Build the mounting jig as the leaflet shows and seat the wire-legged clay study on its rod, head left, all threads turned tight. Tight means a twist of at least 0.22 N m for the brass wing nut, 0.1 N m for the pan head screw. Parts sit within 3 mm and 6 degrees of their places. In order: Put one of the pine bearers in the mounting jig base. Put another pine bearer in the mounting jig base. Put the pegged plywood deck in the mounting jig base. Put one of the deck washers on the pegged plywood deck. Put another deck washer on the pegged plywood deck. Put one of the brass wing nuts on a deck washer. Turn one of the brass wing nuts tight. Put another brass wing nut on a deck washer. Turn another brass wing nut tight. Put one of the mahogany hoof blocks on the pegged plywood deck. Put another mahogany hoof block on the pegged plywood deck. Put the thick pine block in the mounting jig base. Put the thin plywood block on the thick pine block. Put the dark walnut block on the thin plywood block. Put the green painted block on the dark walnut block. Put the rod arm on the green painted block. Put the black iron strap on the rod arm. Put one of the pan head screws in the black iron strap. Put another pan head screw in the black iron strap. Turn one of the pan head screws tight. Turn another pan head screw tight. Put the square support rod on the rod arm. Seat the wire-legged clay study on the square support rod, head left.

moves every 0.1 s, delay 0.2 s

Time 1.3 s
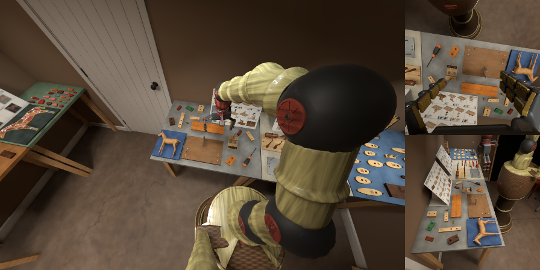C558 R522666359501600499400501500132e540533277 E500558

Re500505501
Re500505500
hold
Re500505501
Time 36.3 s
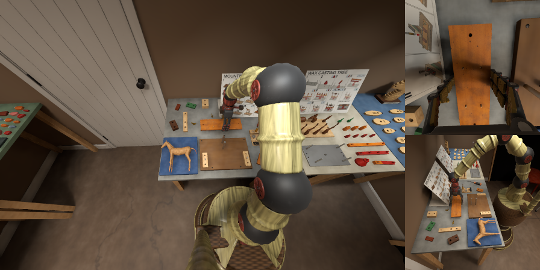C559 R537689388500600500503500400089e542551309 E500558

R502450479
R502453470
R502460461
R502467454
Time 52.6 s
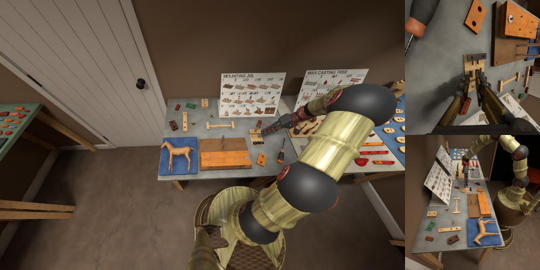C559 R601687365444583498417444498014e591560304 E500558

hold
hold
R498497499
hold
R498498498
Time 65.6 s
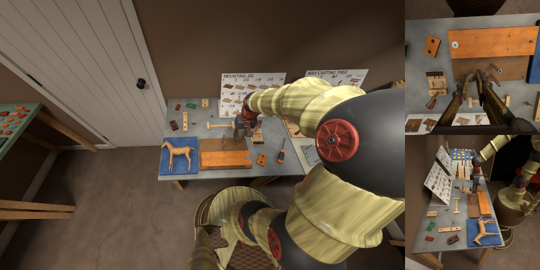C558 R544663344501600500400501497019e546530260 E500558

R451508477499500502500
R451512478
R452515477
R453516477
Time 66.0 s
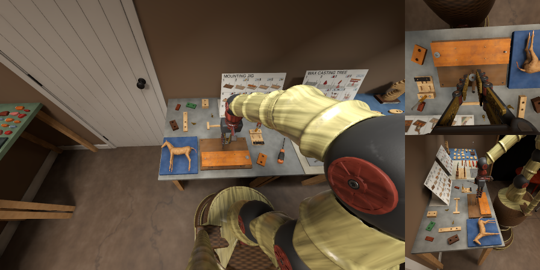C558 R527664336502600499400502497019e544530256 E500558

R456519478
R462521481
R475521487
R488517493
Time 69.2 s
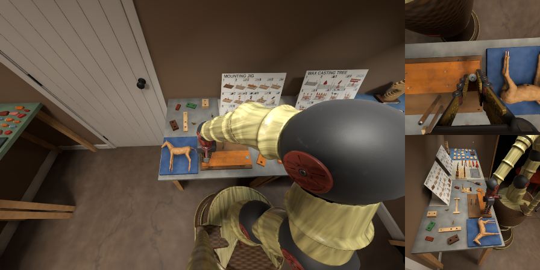C558 R504683322500600499400500497019e536534264 E500558

hold
hold
hold
hold
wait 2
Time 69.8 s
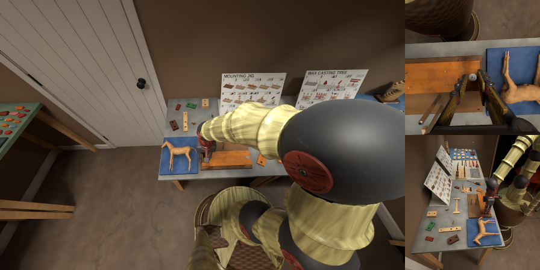C558 R504683322500600499400500497030e536534264 E500558

hold
R501490499
R501482502
R504477516501499500500
R507480532500498500500
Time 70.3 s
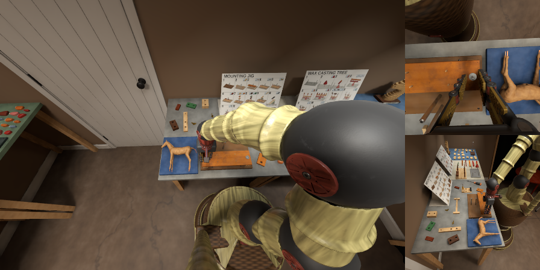C558 R504680323500600499400500497030e538533262 E500558

R508487546500497500500
R509495553500496500500
R509500555501496500500
R510501554501496500500
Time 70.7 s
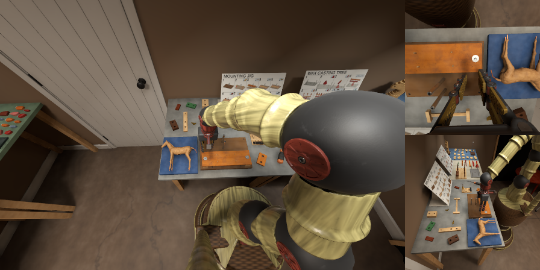C558 R506675340500600499400500493030e536534270 E500558

R510501553501496499500
R510501553501496499500
R509502554502496500500
R509502554502496500500
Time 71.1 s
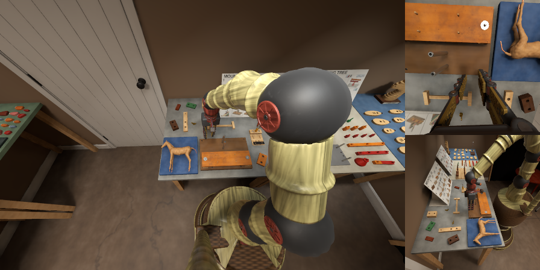C558 R510676362500600498401500487030e534539286 E500558

R509502554502496500500
R510502554501496500500
R510502555501496500500
R510504554502496500500
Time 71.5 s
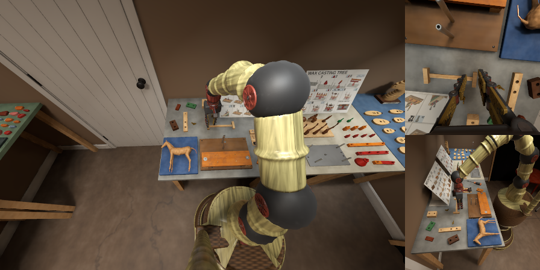C559 R514677385500600499402499482030e534546302 E500558

R508507550502497500500
R507511544502497499500
R505513530
R503513516
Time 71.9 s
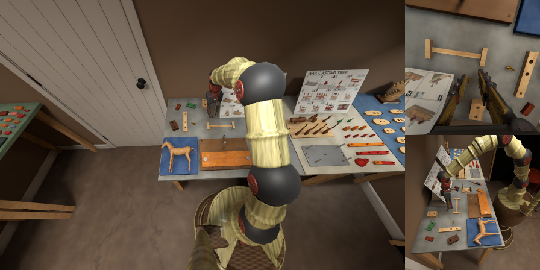C559 R517682407500600499403500476030e533557317 E500558

R502507504
R501502500
hold
hold
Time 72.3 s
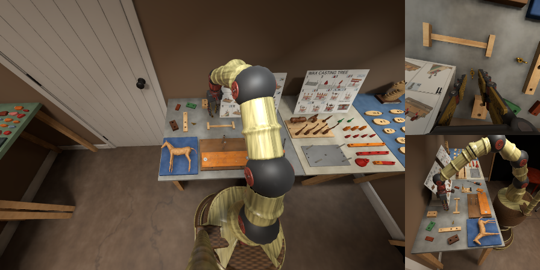C559 R518685410501600500403500476030e533560321 E500558

hold
R501504499
R502510499
R502517499500499500500
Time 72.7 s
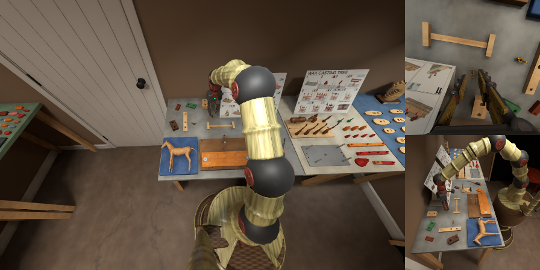C559 R518686410501600500403501476030e533561321 E500558

R502519500
R502517500
R501512499
R501506498500500501500
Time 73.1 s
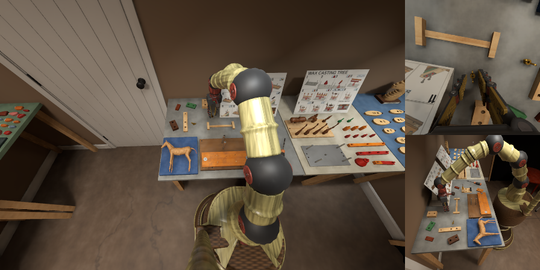C559 R518695410501600500403501476030e533564324 E500558

hold
R501499499
R501499499500500500477
hold
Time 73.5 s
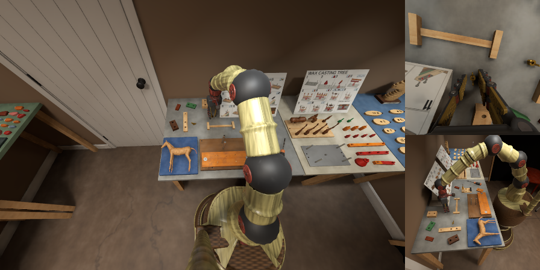C559 R518696410500600500403500476030e533565325 E500558

hold
hold
hold
hold
hold
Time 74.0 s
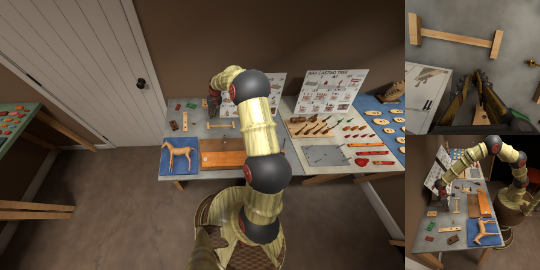C559 R518696410500600500403500476013e533565325 E500558

hold
hold
hold
R501498499500500500504
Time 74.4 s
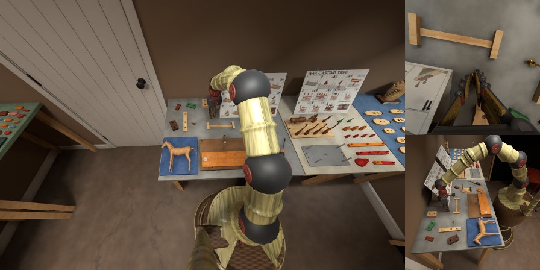C559 R518696410500600500403500476012e533565325 E500558

hold
hold
hold
hold
hold
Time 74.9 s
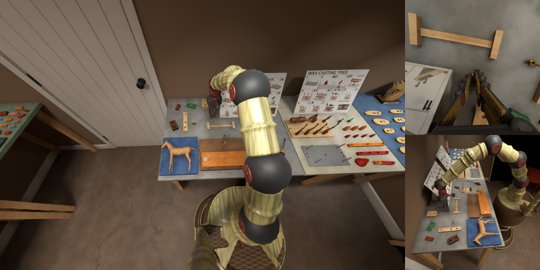C559 R518696410500600499403500476012e533565325 E500558

R501491498
R503483495501499500500
R509476484501494500500
R515475470500490500500
R521478460499486500500
R523483455499484500500
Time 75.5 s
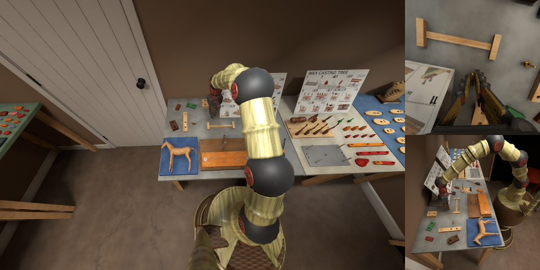C559 R520690406500600501405500470012e535558317 E500558

R524488453499483500500
R525490452499483499500
R525490452499483499500
R525490451499483499500
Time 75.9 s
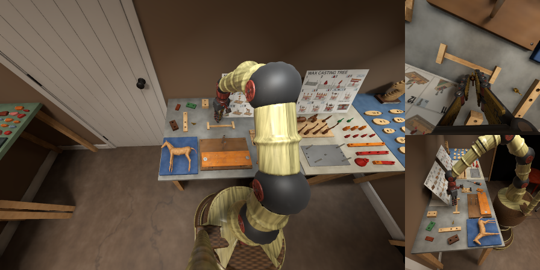C559 R529683388499600501414500450012e540547303 E500558

R525489452499482499500
R525489452498482499500
R525489452498483500500
R525490452499483500500
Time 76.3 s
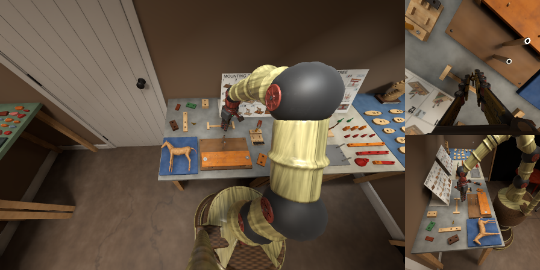C559 R539680369500600501429501430012e544539288 E500558

R525490452499483499500
R526490451499483499500
R526491452499483499500
R525492452499482499500
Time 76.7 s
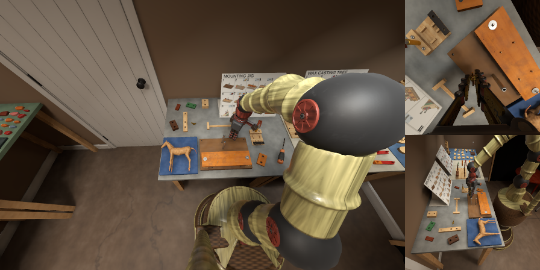C558 R549676349500600500448500415012e547534270 E500558

R523496455499483499500
R521502460499485499500
R515508472498490499500
R508510485499495499500
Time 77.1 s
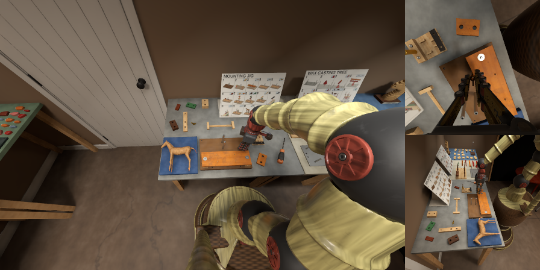C558 R558674331500600501470500405012e548531255 E500558

R504508495499498499500
R502504498
hold
hold
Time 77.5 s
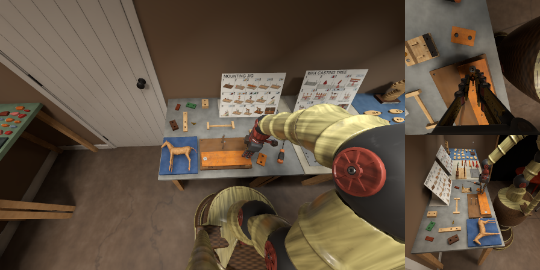C558 R561678325501600499477499403012e548532256 E500558

hold
hold
hold
R502499499
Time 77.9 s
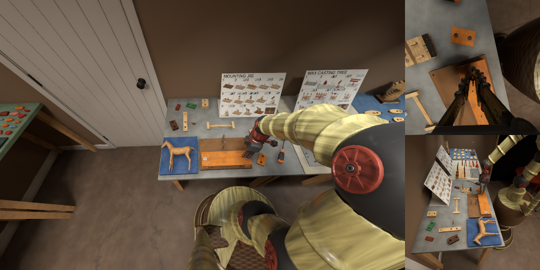C558 R561678325501600499477499403012e548532256 E500558

R504500498
R506501498
R506501498
R506500498
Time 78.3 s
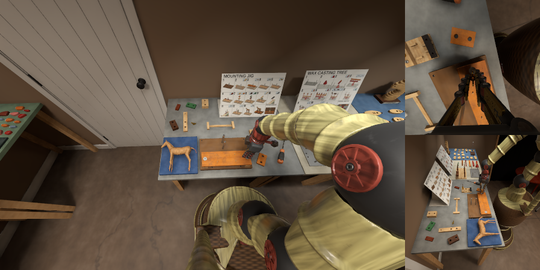C558 R563678325500600499477499403012e548532256 E500558

R505500498
R504501498
R503503499500501499500
R502504499
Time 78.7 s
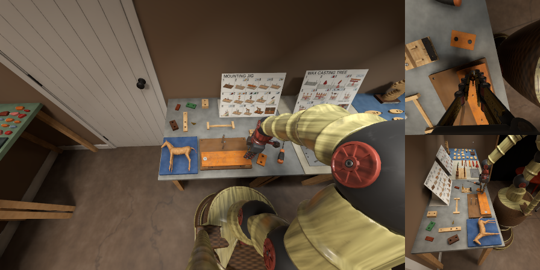C558 R565679324501600499477499403012e549532257 E500558

R501504499500500500500
R501503499
R501503499
hold
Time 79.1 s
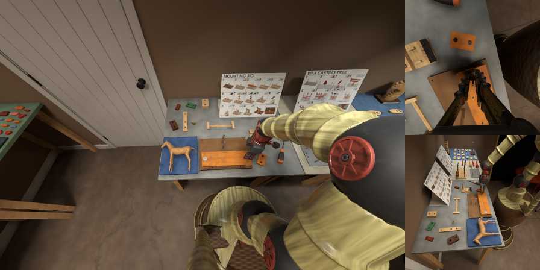C558 R565681325501600499477499403012e549533259 E500558

hold
R501499499
hold
R501499499500503500500
R501500499500518500500
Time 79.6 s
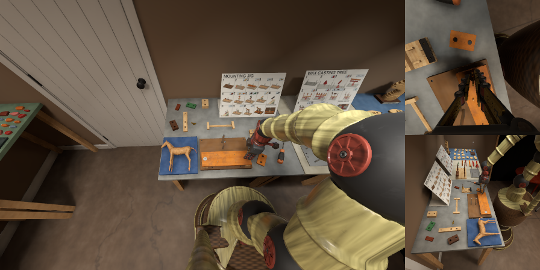C558 R565682325501600499477499403012e549533259 E500558

R501500499501534500500
R501500499501543500500
R501500499500545500500
R501500499500545500500
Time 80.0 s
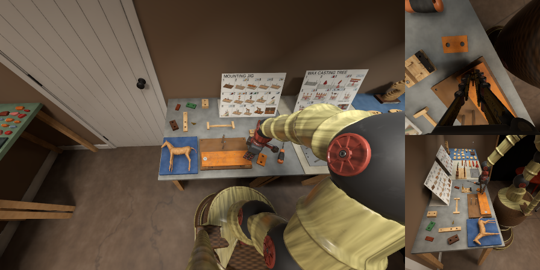C558 R565682325501600499434500425012e549533259 E500558

R501500499501545500500
R501500499501545500500
R500500499500545500500
R500501499500544500500
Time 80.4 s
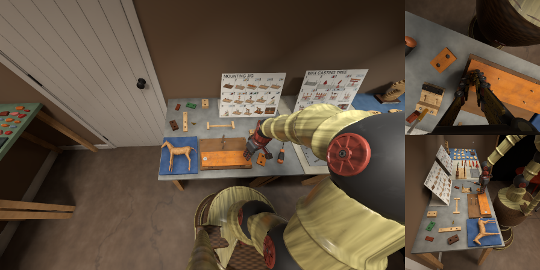C558 R565682325501600499402501480012e549533260 E500558

R500501499501544500500
R500500499501545500500
R500500500501545500500
R500500500500545500500
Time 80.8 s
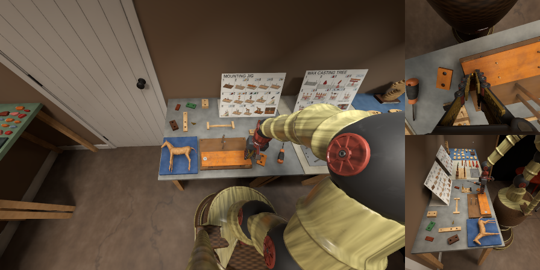C558 R565682325501600499406501535012e549533260 E500558

R500500500501545500500
R501500500501545500500
R501500500501545500500
R501500500501545500500
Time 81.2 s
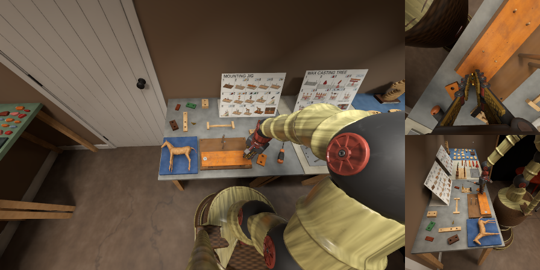C558 R565682325501600499453502588012e549533260 E500558

R501500500501544500500
R501500500501544500500
R501500500501545500500
R501500500501545499500
